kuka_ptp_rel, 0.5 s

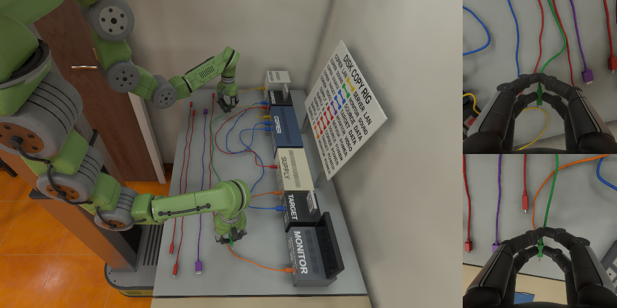R joints 1 -5 8 107 125 143 108, 413 -196 869, 0 2 -100, 96 27 0, 0, tips 19 3 144, 18 12 145, -18 10 146, -18 -9 146. L joints 35 -7 37 73 132 132 73, 405 422 869, -2 -2 -100, -92 40 1, 0, tips 19 3 146, 18 -6 147, -18 -10 146, -18 10 145. Torso joints 795. Base. Camera 397 -522 1677, 2 63 -77, 100 -1 2

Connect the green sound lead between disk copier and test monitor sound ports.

R: PTP_REL {A1 1.99, A2 4.34, A3 2.01, A4 -6.80, A5 0.01, A6 -0.90, A7 -22.21}
L: PTP_REL {A1 -10.20, A2 -0.76, A3 1.32, A4 -0.25, A5 -0.42, A6 0.36, A7 -8.05}
L: GRIP(0.1)
